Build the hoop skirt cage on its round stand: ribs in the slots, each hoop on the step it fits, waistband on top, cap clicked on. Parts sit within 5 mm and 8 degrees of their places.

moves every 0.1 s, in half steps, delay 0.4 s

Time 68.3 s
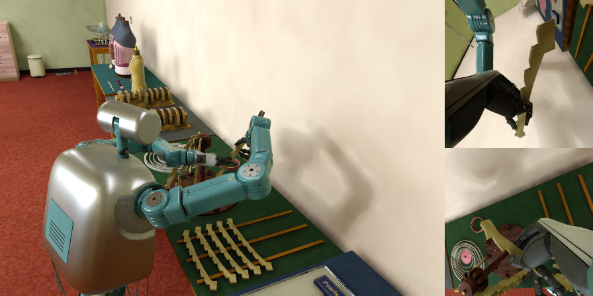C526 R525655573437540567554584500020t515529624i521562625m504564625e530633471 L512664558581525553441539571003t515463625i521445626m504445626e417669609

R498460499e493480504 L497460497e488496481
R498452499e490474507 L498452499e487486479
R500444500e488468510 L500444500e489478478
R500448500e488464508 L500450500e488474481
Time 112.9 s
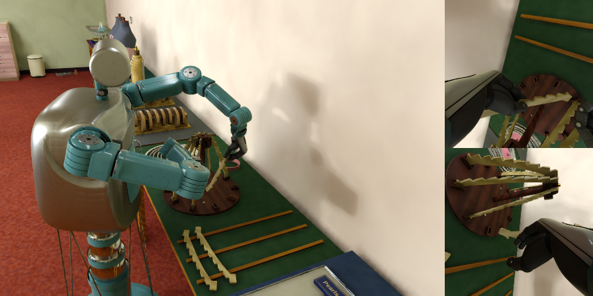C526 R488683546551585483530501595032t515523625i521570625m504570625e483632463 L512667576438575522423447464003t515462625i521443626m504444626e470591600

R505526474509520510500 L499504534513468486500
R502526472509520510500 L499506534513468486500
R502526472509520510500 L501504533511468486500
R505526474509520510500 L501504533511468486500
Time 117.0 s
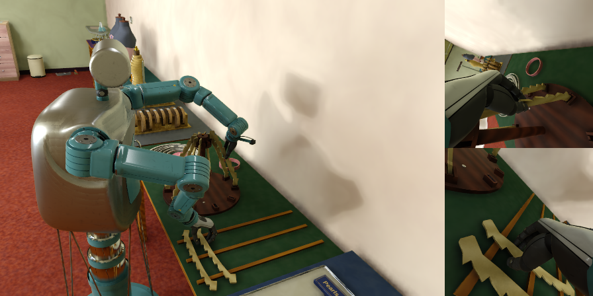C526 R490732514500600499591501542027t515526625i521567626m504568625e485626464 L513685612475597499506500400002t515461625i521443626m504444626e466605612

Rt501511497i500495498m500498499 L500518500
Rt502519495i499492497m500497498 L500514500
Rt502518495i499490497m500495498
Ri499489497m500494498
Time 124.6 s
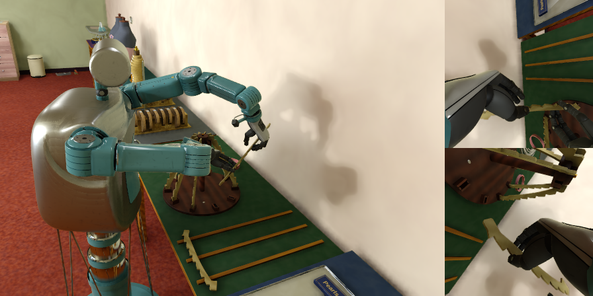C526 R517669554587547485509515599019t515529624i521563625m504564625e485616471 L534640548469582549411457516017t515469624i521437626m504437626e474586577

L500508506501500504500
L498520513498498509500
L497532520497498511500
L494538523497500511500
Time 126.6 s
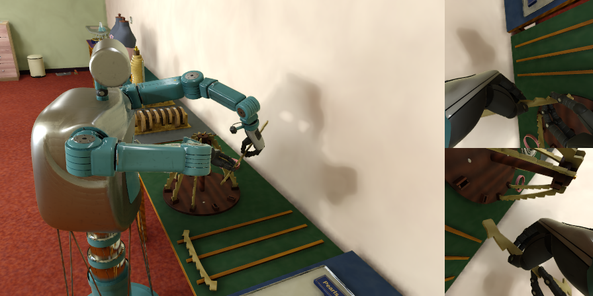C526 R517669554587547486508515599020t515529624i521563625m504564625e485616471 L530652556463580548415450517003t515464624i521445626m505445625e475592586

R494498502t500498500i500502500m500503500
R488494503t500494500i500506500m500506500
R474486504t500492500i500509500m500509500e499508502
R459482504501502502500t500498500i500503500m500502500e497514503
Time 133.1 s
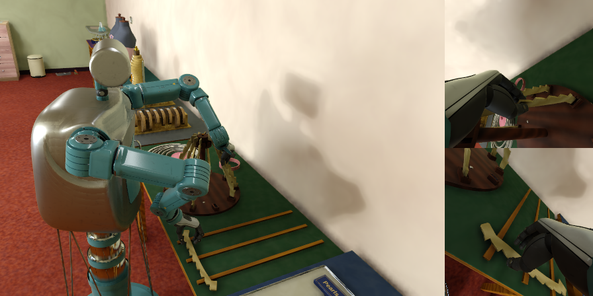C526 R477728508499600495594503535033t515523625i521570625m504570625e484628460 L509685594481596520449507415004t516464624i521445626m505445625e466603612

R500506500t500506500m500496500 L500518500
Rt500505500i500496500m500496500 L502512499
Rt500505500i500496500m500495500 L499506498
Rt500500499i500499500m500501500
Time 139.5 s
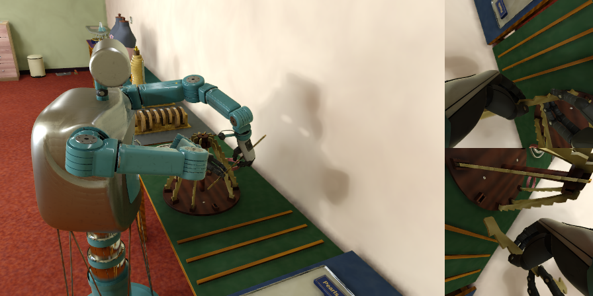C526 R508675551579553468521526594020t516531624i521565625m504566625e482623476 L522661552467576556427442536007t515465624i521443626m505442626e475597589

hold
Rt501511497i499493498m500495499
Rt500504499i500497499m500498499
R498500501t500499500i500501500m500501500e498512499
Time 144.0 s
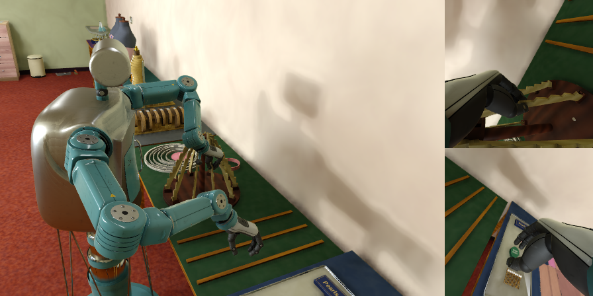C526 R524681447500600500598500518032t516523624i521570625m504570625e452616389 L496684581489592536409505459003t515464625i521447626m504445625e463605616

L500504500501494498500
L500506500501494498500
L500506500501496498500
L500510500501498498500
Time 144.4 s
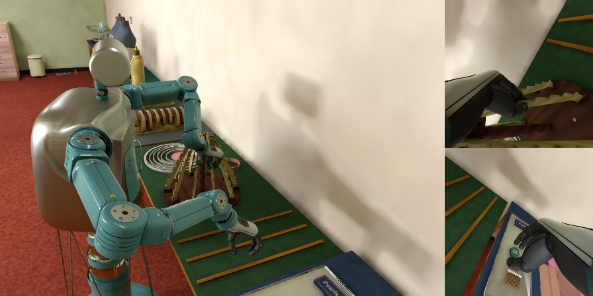C526 R524681447500600500598500518032t516523624i521570625m504570625e452616389 L496684581488592537410506456003t515464625i521447626m504445625e464606615

L500514500
L500516500
L500516500
L500516500
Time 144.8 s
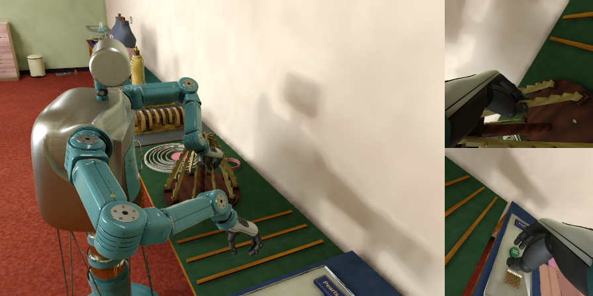C526 R524681447500600500598500518032t516523624i521570625m504570625e452616389 L496685581489592537412508453003t515464625i521447626m504445625e464608614

L500516500
L500512500
L500506500
L500502500
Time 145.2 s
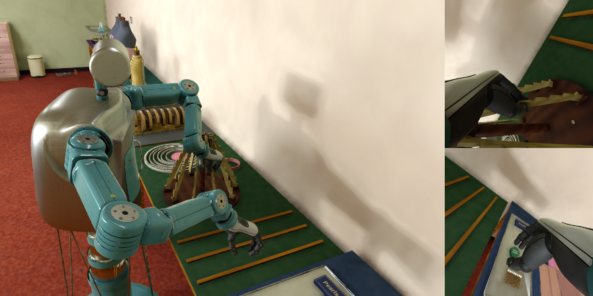C526 R524681447500600500598500518032t516523624i521570625m504570625e452616389 L496688581489592537412509453003t515464625i521447626m504445625e465610614

hold
hold
R498498501 Lt501497499i500502499
R496496499499500502500 Lt500499500i500501500
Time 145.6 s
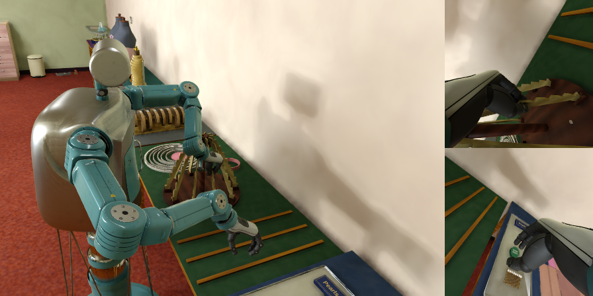C526 R524681447500600500598500518032t516523624i521570625m504570625e452616389 L496691581489592537412509453003t515464625i521447626m504445625e465611613

R489490499499498504500 L500498500t500501500i500499500m500499500
R481484499500498506500 L500496500i500499500m500498500
R477478499500498508500 L501492498t500502500i500498500m500498500
R477478500500498508500 L502486493t500502500i500493501m500497500
R477478499500498508500 L505470488t500505499i500490500m500494500e506478492
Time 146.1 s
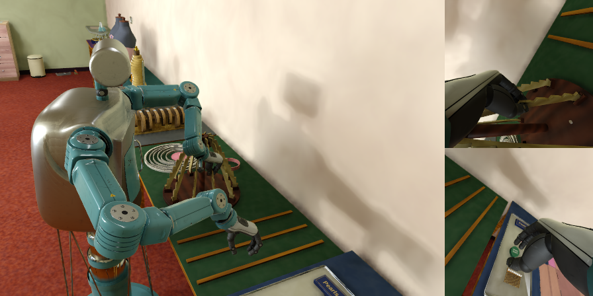C526 R523680447499600500598501519032t516523624i521570625m504570625e452616389 L496691581489592537412509453005t515465625i522446627m504444625e465611613

R475478499500498508500 L508454483t500505499i500486499
R475478499501498510500 L512440484498502501500t500502499i500493498
R477478500499498511500 L515436494494504502500i500496499
R477476500498498509500 L519434515488508503500t500498500
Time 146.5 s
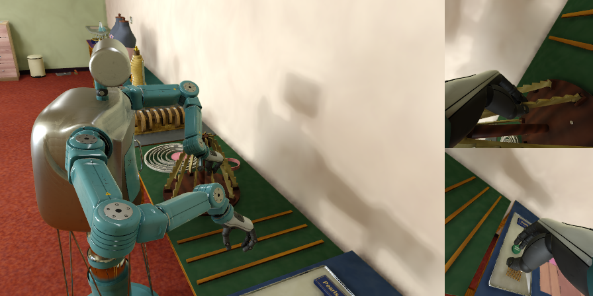C526 R517675447493600500598507520032t516523624i521570625m504570625e450613387 L497687580489592537412509453011t515468625i521444627m504441625e465609613

R475478499500498508500 L523434535485512505500
R475478499501498510500 L524434547481516506500e434460572
R475478501501498510500 L527434555478518504500i500501500e425464570
R475478501498498509500 L527434557477518507500
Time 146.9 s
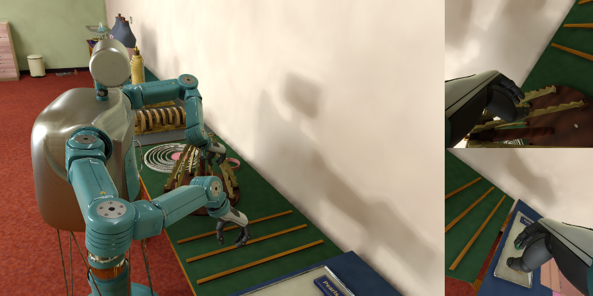C526 R512671447486599499597513522032t516523624i521570625m504570625e448611386 L500674579489594534411506456018t515470624i521437625m504437625e463601616

R477476499498498509500 L527436557477518507500
R479480498500498508500 L524440553479516506500
R481482499500498508500 L522446548483514505500
R487488500 L516464533489510505500
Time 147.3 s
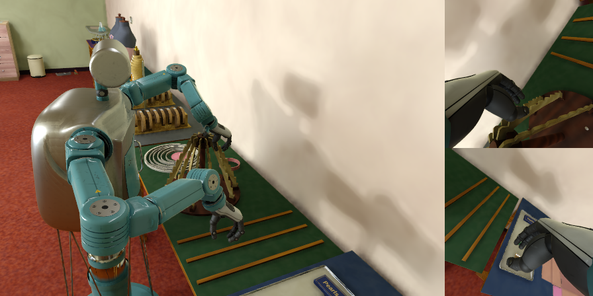C526 R506666447480598499595520523032t516523624i521570625m504570625e446610385 L506660590488597520406496467017t515469624i521437625m504437625e447594631

R494494500 L508482519
R498498499501500502500 L504494505498502501500
hold
R500500500 L500500500
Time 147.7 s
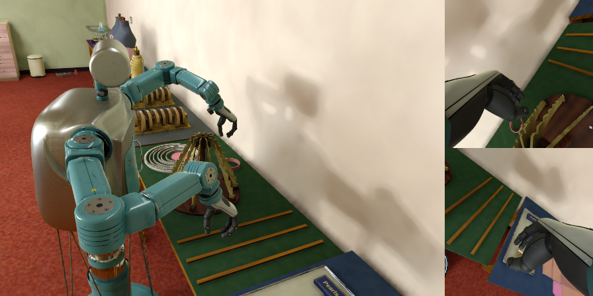C526 R502662447475597499594524524032t516523624i521570625m504570625e445608384 L510649599486599508403488478016t515469624i521438625m504437625e437593637

hold
Li500499500
Lt500505501i500493501m500503498
Lt500518503i498479503m500515486
Lt500529502i496466501m501518468
Lt500536498i495466497m502514458
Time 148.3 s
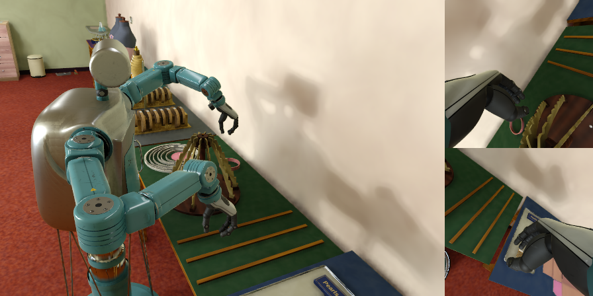C526 R502661446474597499594525525032t516523624i521570625m504570625e445608384 L510648600486599508403488479017t515469624i521437625m504437625e437593638

Lt501527496i496478495
Lm501501484
Lm500501494
Lt500503499m500500495
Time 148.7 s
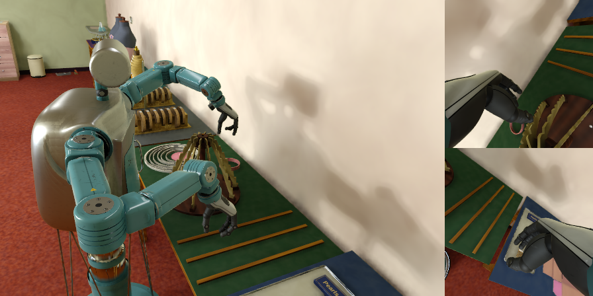C526 R502662446474597499594525525032t516523624i521570625m504570625e445608384 L510648600486599508403488479051t515496627i518405627m506456593e437593638

Ri500501500
Rt499496501i499506502m500496498
Rt499486502i498517503m501484487
Rt500474501i496526501m501475469
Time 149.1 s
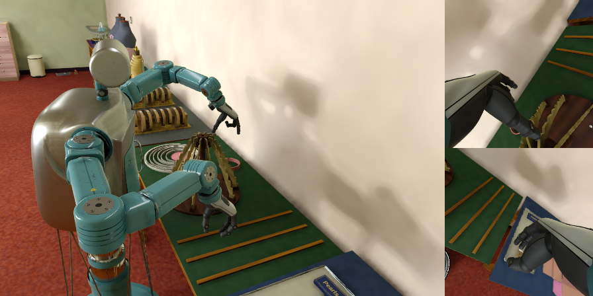C526 R502662446474597499594525525032t516523624i521570625m504570625e445608384 L510648600486599508403488479071t515512623i516395623m506457577e437593638

Rt500470498i495525498m502478460
Rt500478497i496519496m501490468
Rt500488497m501500483
Rm500499493
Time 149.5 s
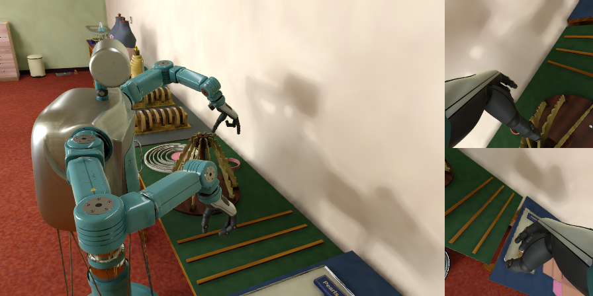C526 R502662446474597499594525525045t515510626i519587628m505554611e445608384 L510648600486599508403488479072t515512623i516395623m506457575e437593638

Rm500500495
Rm500499496
B499503500
B496510499
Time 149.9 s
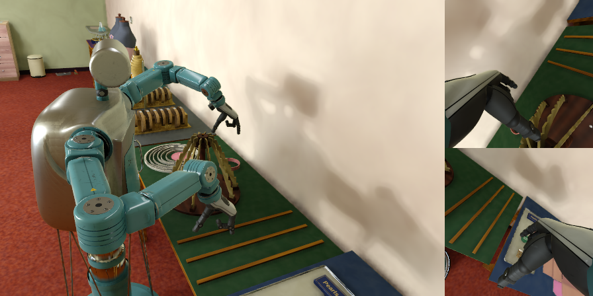C526 R502662446474597499594525525072t515488623i515605624m506544578e445608384 L510648600486599508403488479072t515512623i516395623m506457575e437593638

L499500502 B493517499
B491524498
B488530498
B486535497
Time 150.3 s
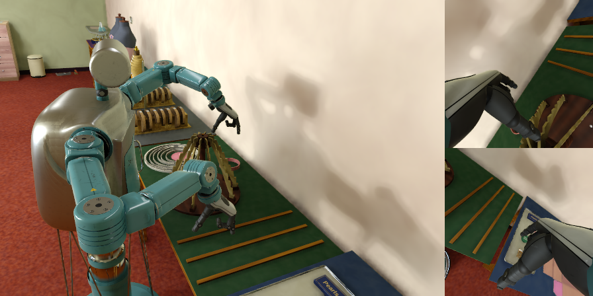C526 R501662448474597499594525524072t515488623i515606624m506543574e444608386 L510648601486599508403487479072t515512623i516395623m506457575e436593639

B484541497
B482546497
B480551496
B478555496
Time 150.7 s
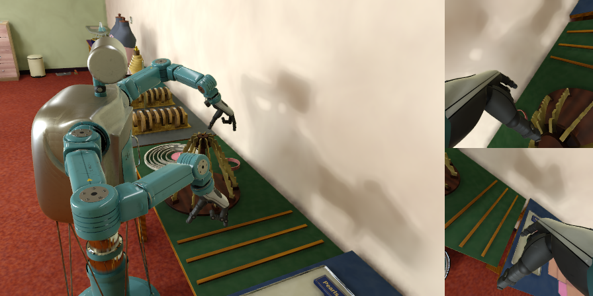C526 R494662459474597499594525524072t515488623i515606624m506543574e437608398 L504648613486599508403488479072t515512623i516395623m506457575e431593651

B477558496
B476561495
B475563495
B474564495
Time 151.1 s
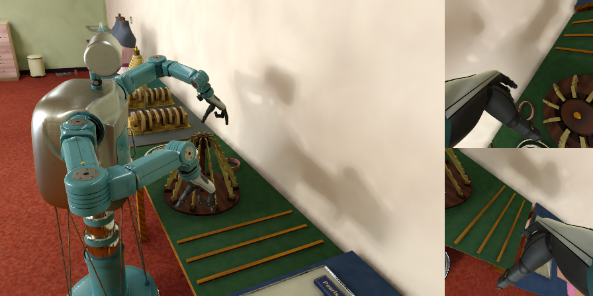C526 R483662480474597499594525523072t515488623i515606624m506543574e425608419 L495648633486599508403488480072t515512623i516395623m506457575e422593673

B474564495
B475564495
B475564495
B476563495
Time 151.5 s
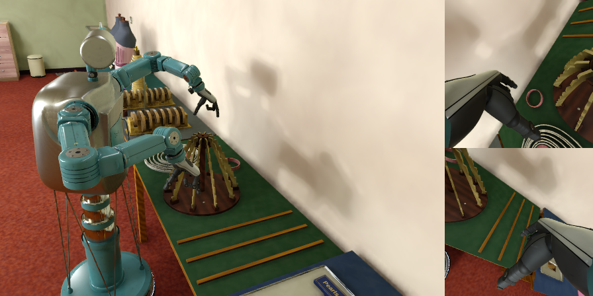C526 R469662506474597500594525521072t515488623i515606624m506543574e410608445 L483648659486599508402488482072t515512623i516395623m506457575e410593699

B476560496
B477557496
B479553496
B481549496
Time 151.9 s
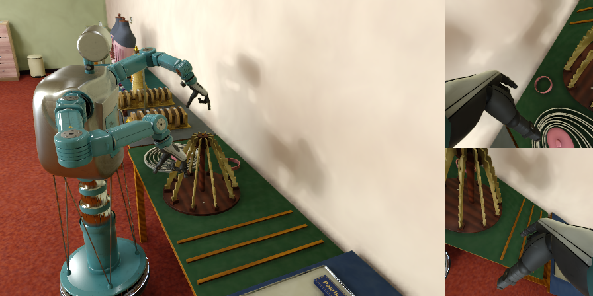C526 R455662532474597500595525520072t515488623i515606624m506543574e395608473 L471648685486599508402488483072t515512623i516395623m506457575e400593727

B483545497
B484539497
B486533497
B489528498
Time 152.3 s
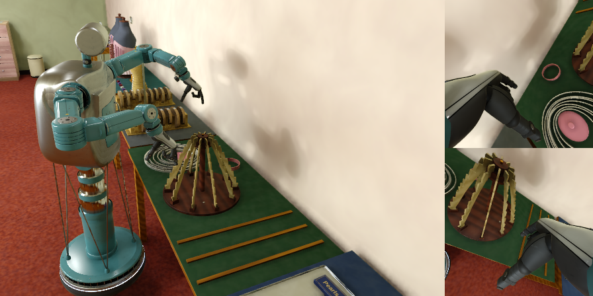C526 R444661555474597500595525519072t515488623i515606624m506543574e383608496 L462648707486599508402488485072t515512623i516395623m506457575e391593750

B492522499
B494515499
B497507499
hold
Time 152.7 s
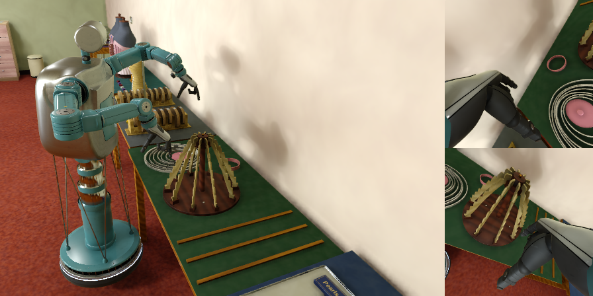C526 R436661569475597501595525518072t515488623i515606624m506543574e376608511 L456648722486599509402488486072t515512623i516395623m506457575e385593765

hold
hold
hold
hold
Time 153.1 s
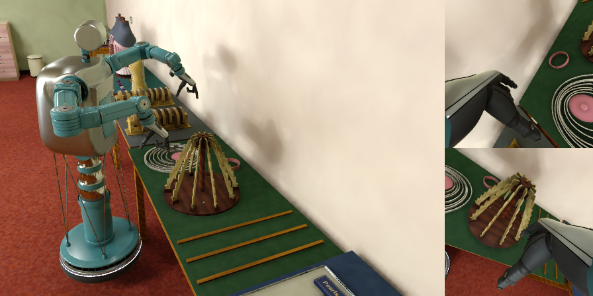C526 R435661573474597501595525518072t515488623i515606624m506543574e374608515 L454648725486599509402488486072t515512623i516395623m506457575e384593769

hold
hold
R500508500e502518501 L500510500e506530505
R500524500e504544499 L502526499e508572506
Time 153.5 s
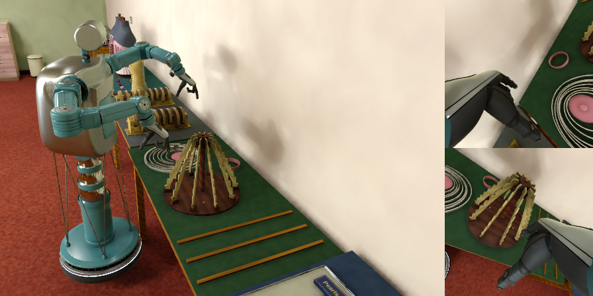C526 R435661573474597501595525518072t515488623i515606624m506543574e374608515 L454648725486599509402488486072t515512623i516395623m506457575e384593769

R502542501e504566499 L502544499e512602507
R502552501e504572499 L502552501501500502500e512606505
R500552500e504568499 L501552502e511600503
R498546499e504566499 L498546501e511596501
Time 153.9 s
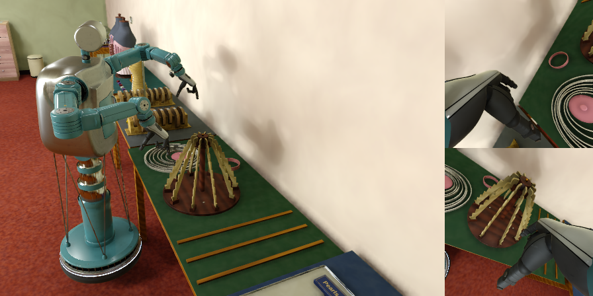C526 R435664573474597501595525518072t515488623i515606624m506543574e374613515 L454650725486599509402488486072t515512623i516395623m506457575e385600769

R500534500e504560499 L498532501e512588499
R500516500e504542501 L500514500499500498500e509568495
Re502520501 Le505536496
L498498499
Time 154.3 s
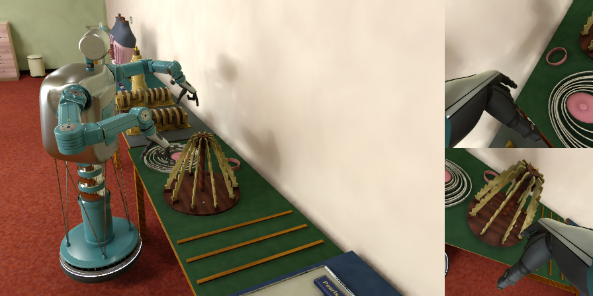C526 R435675573474597501595525518072t515488623i515606624m506543574e374628515 L455662725486599509402487486072t515512623i516395623m506457575e387622770

hold
hold
R500504508500502500500 L501506502
R500506521498504499500 L499512504498502501500
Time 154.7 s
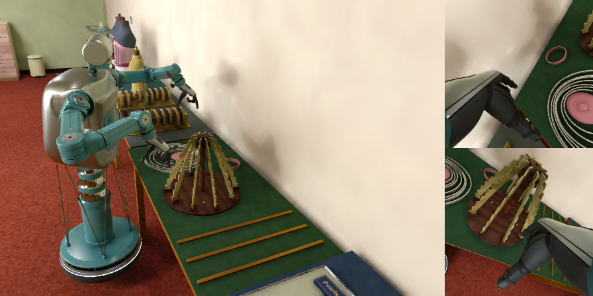C526 R435677573475597501595525518072t515488623i515606624m506543574e375633515 L454663725487599508402488486072t515512623i516395623m506457575e388631770

R501514548494508500500 L497530511493506498500
R501522575491514498500 L497548518489508497500
R499526596491518497500 L496560522487510498500
R497528603490520495500 L494564523485512498500
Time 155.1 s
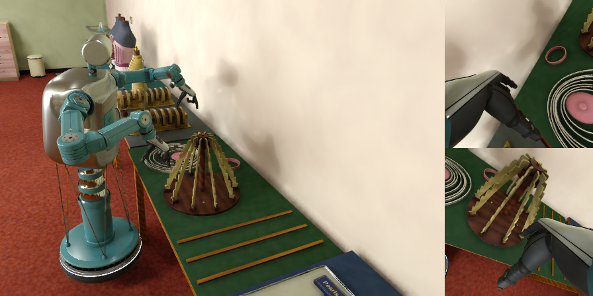C526 R435677575475597501596525516072t515488623i515606624m506543574e376634515 L454664726486599508402487486072t515512623i516395623m506457575e388631770

R491528605491520492500 L493566525484512496500
R485528606493520492500e586526594 L493566525484512496500
R479528606497518490500e579502591 L495566524484512496500
R476530603499518490500e571490594 L494566523484512496500
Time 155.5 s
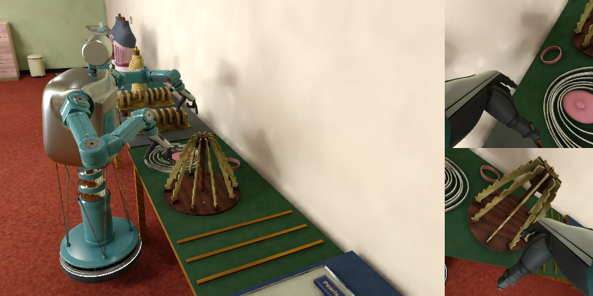C526 R435683593477597497597524503072t515488623i515606624m506543574e394645528 L453676729488599500401488495072t515512623i516395623m506457575e378634774

R473536600505518488500e561490593 L494566523484512496500
R472542596509516487500e550490592 L495566524484512496500
R472550590514514485500e537494585 L495568524484512496500
R475558585520514484500e527496578 L494566523484512496500
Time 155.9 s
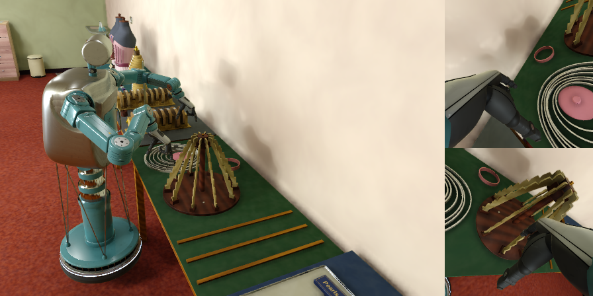C526 R431689616483598497598517488072t515488623i515606624m506543574e411647548 L452690734490599490401491505072t515512623i516395623m506457575e370635777

R481570577524510483500e518502568 L494568523485512498500
R489578568528508483500e511506559 L494566523484512496500
R495586556531506485500e500522544 L494566523484512496500
R501586546530504487500 L495564520487510498500
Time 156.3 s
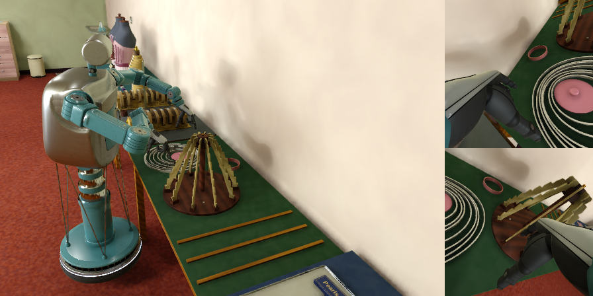C526 R425700636494600507597507479072t515488623i515606624m506543574e420646567 L451705739491597479401494515072t515512623i516395623m506457575e367636778

R501578533521504492500e485546519 L498560513491508498500
R502564520513502496500e495518526 L497552505495506497500
R502540508e504496522 L498536501
R502518501e504492513 L500518500
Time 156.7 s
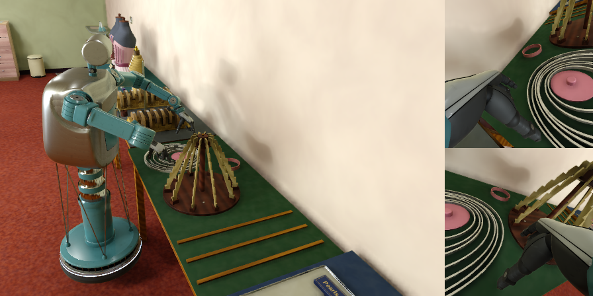C526 R425717650506596527597501475072t515488623i515606624m506543574e420651577 L450719743491595469403498523072t515512623i515395623m506457575e367643776

R500508500500500500500
R500502500
hold
hold
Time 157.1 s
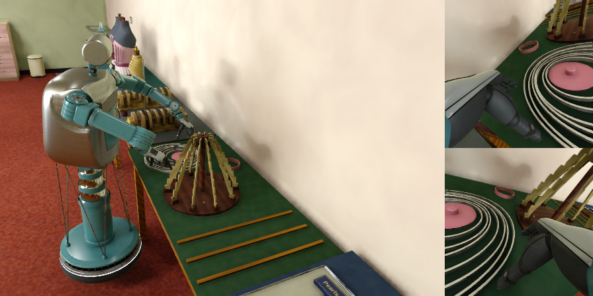C526 R425727652508594533597500474072t515488623i515606624m506543574e420653581 L450727744491594467403500526072t515512623i515395623m506457575e369648774

R500502500 L499504498
R500508500e502498506 L499508498
R500518500e502498514 L499518496
R501526502e501498518 L499526496
R501526504e499500519 L498528494
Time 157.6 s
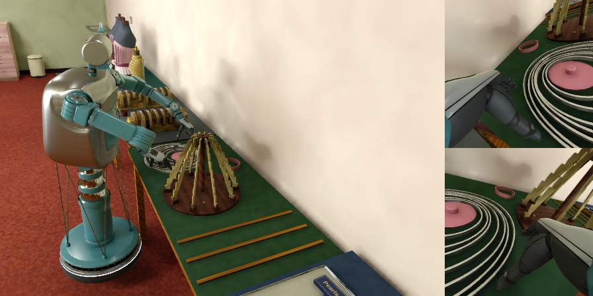C526 R425727653509594533597500474072t515488623i515606624m506543574e420653581 L450727744491594467403500526072t515512623i515395623m506457575e369648774

R502522506e499502517 L498522492
R502514508e498504515 L497514490
R503506512 L497508488
R503502512 L497502488
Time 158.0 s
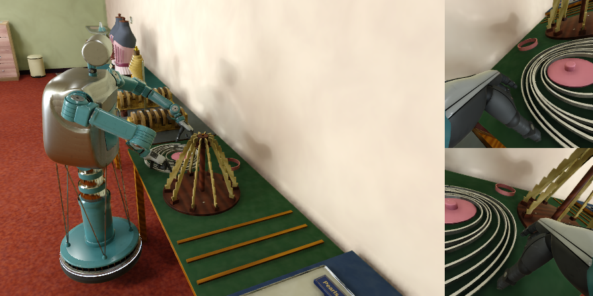C526 R425732653509594533597500474072t515488623i515606624m506543574e420652585 L449732743491594467403500526072t515512623i515395623m506457575e370651773

R503500510 L497498490
R500494506 L499494496
R499490504 L499490496
R501480504t501500500 L499482498
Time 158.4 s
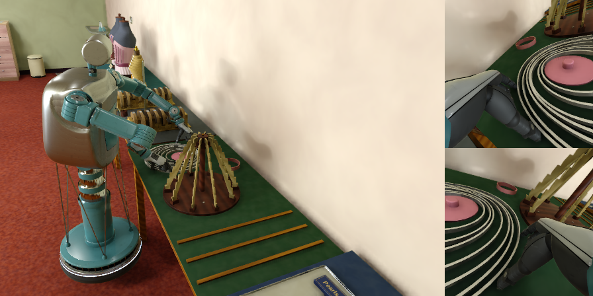C526 R426734655509594533597500474072t515488623i515606624m506543574e420653587 L449734741491594467403500526072t515513623i515395623m506457575e370652772

R501472504 L499474498t502499500
R501466502t502500500 L499468496
R501468502i502499500 L499468496
R501476502 L501478498t503499501i502500500
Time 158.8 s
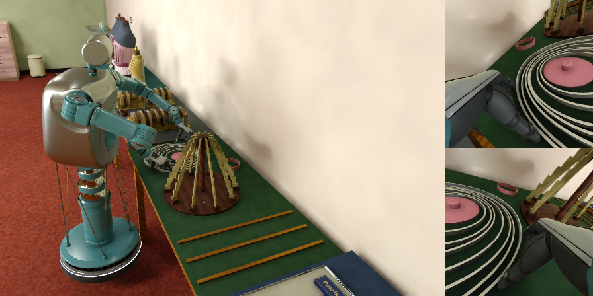C526 R426732656509594533597500474072t514488623i514606623m506543574e420652588 L448731740491594467403500526072t514513623i515395623m506457575e369650773

R501488502i502499501 L499490498i502501500
R501494502t502501500i502499501 L499496496i502503501
Ri503498501 L499498496t503498500i501504502
R501498502t503500500 Li502506502
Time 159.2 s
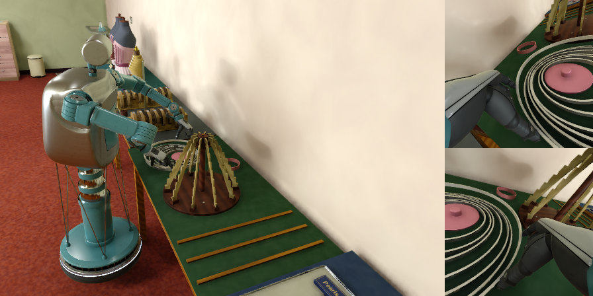C526 R426726656508594533597500474072t514487623i514606623m506543574e421648587 L449726740491594468403500526072t514513622i515394623m506457575e368647775

Lt504498500i502507502
Rt503502500 Lt505498500i502507502
Ri502502499 Lt505497501i502507502
Ri503503499 Lt504496501i502508502
